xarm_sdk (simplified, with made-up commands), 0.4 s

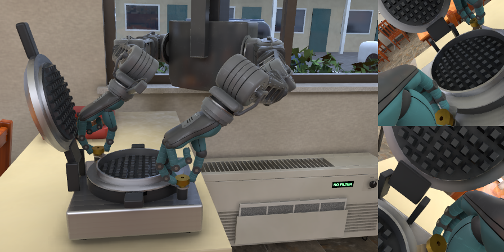R 695 14 966, 1 0 -100, 64 -77 1, 22, tips 13 27 124, 24 64 125, 6 63 125, -10 43 56. L 739 272 967, 0 0 -100, -55 84 0, 22, tips 16 -28 124, 24 -64 125, 7 -66 125, -10 -43 55. Base. Camera 1284 560 1261, -85 -43 -29, -46 89 2
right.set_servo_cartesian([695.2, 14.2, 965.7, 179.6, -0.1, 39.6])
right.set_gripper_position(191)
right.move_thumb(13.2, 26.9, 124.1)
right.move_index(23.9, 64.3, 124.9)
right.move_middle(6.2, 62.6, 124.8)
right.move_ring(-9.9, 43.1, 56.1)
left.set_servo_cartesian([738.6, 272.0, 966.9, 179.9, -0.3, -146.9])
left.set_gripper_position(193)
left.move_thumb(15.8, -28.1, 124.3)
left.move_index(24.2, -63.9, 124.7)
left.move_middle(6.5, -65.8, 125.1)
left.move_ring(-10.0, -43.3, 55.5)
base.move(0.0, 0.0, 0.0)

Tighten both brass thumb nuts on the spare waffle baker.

right.set_servo_cartesian([697.5, 14.6, 964.8, 180.0, 0.0, 59.5])
right.set_gripper_position(259)
right.move_thumb(13.0, 23.3, 124.1)
right.move_index(24.1, 67.9, 124.8)
right.move_middle(6.2, 66.7, 124.8)
right.move_ring(-9.9, 43.2, 56.1)
left.set_servo_cartesian([741.0, 272.1, 967.1, 179.9, -0.2, -126.9])
left.set_gripper_position(255)
left.move_thumb(15.9, -24.8, 124.4)
left.move_index(24.3, -68.0, 124.8)
left.move_middle(6.5, -69.2, 125.3)
left.move_ring(-10.0, -42.9, 55.8)
base.move(0.1, -0.1, 0.0)
